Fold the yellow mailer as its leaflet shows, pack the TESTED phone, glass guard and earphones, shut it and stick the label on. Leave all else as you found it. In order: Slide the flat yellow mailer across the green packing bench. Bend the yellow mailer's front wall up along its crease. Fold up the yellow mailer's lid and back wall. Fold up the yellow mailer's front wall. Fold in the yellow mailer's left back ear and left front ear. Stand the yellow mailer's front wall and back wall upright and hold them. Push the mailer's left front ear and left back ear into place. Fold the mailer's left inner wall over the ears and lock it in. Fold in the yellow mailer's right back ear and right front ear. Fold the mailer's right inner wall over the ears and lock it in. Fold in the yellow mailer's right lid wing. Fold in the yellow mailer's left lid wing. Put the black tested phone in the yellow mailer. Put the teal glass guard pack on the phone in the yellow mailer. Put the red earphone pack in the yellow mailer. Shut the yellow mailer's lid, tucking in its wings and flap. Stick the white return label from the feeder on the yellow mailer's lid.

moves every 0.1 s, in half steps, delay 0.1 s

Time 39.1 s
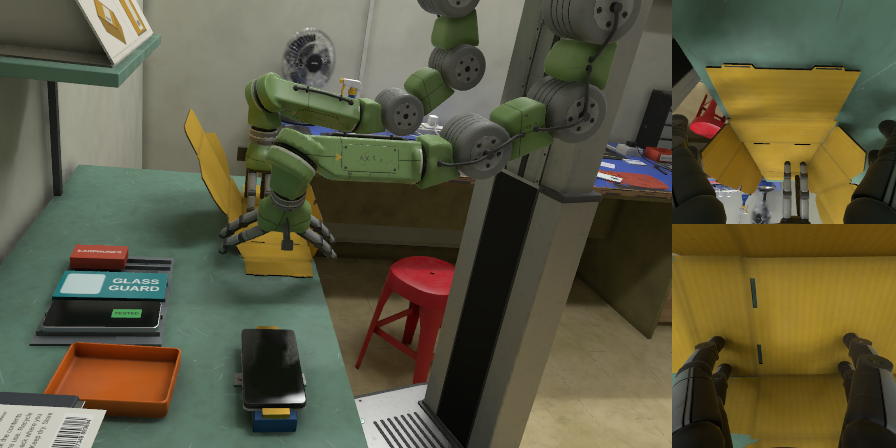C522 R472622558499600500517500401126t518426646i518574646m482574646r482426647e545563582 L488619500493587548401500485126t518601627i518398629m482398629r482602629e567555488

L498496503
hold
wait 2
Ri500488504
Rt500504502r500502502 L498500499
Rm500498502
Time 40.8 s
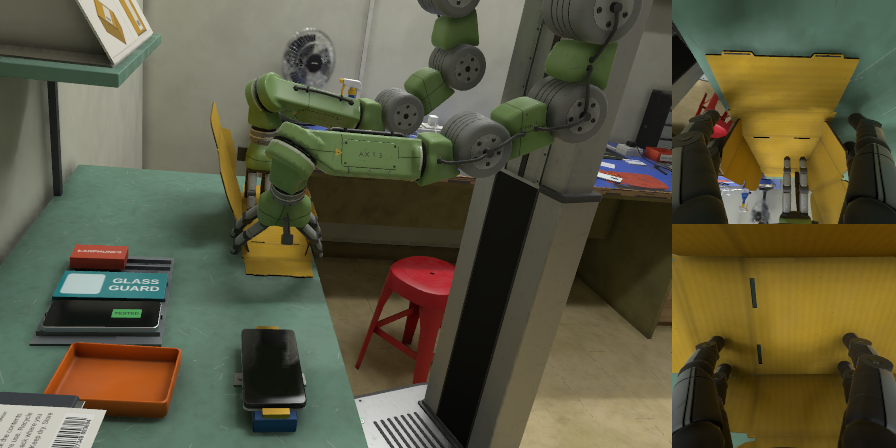C522 R472622558499600500517500401126t519426647i518574647m482574647r482426647e545563582 L488618500493587548401500485126t518579644i518422644m482424645r482579644e567555488

Lt500497501i500507501m500517504r500482505
Rt499505502
Rr500503501
Rr500503500
Rm500499501
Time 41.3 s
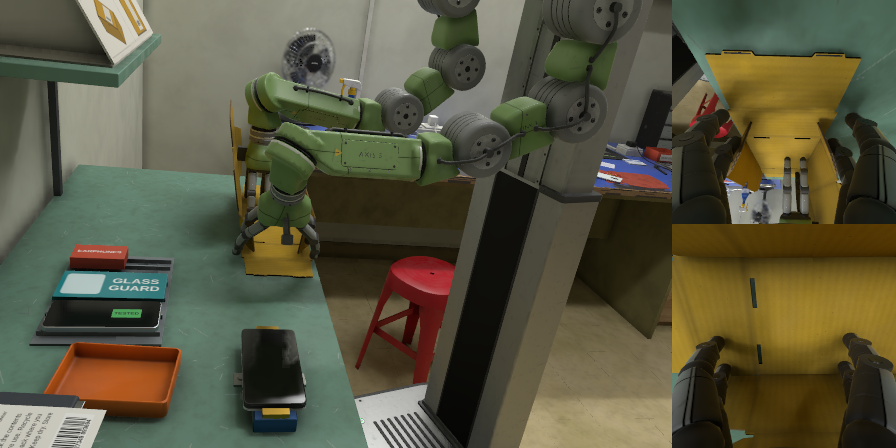C522 R472622558499600500517500401126t518426647i518574647m482574647r482426647e545563582 L488618501493587548401500485126t518576645i518431646m482439649r482562649e567555488

Lt500490502i500508501m500496496r500505496
Lm500493495r500507495
Lt500490501m500493495r500507495
Rr500502501 Lt500492500m500494495r500507495
Lt500495500m500500498r500501497
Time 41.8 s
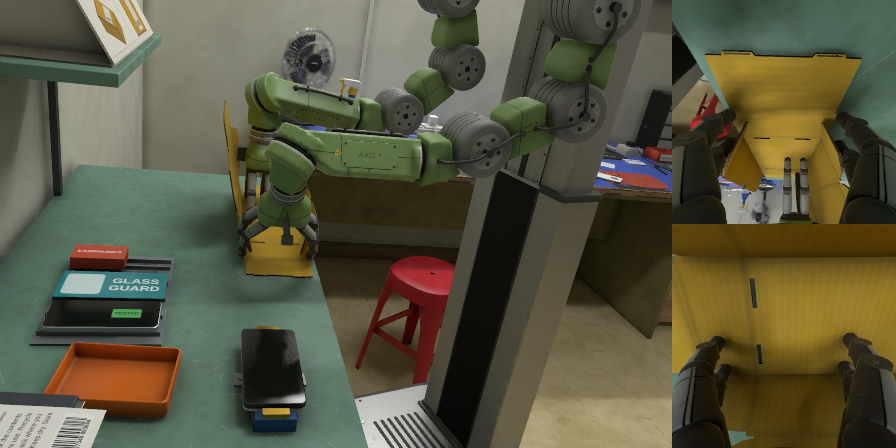C522 R472622558499600500517500401126t518426647i518574647m482574647r482427646e545563582 L488618501493587548401500485111t518565647i518438647m482432645r482569645e567555488

Rm500498500 Lm500505499
Rt500504501 Lm500506501
hold
Lm500503501r500498500
Lm500502500
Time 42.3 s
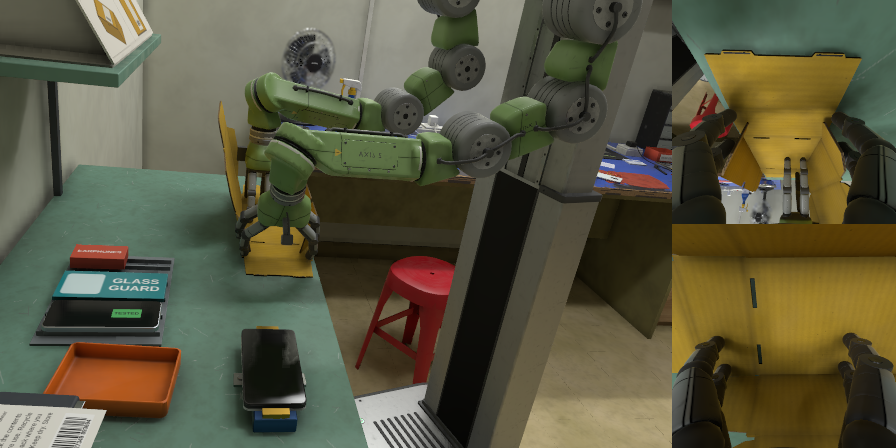C522 R472622558499600500517500401126t519426646i518574647m482574646r482426646e545563582 L488618501493587548401500485106t518561647i518439647m482434643r482570642e567555488

Rr500502502
hold
Rm500499501
Rr500502501
Rt499504502 L499500502
L501500503502500501500
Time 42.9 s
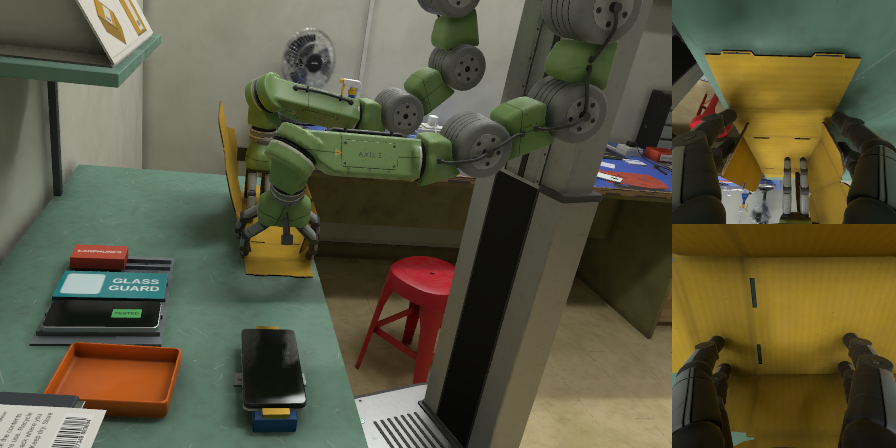C522 R472622558499600500517500401126t519426646i518574647m482574646r482426647e545563582 L488618501493587548401500485106t518561647i518439647m482434643r482570642e567555488

L500500504
L500500504502500501500
hold
hold
Rr500502500 L496500510503500499500
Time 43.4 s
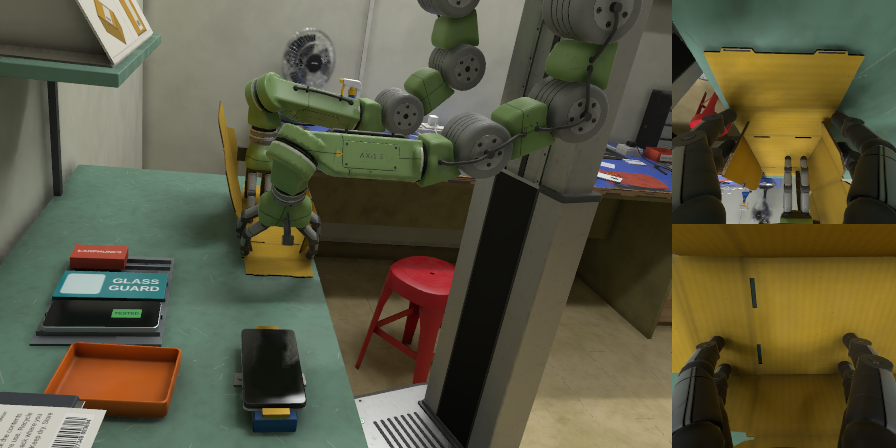C522 R472622558499600500517500401126t518426647i518574647m482574647r482426647e545563582 L488618501492587549401500485106t518561647i518439647m482435643r482570642e567556489

L497500517504500500500
L496500521504500500500
L496498521
L496498521504500500500
Rt499503501 L496500521
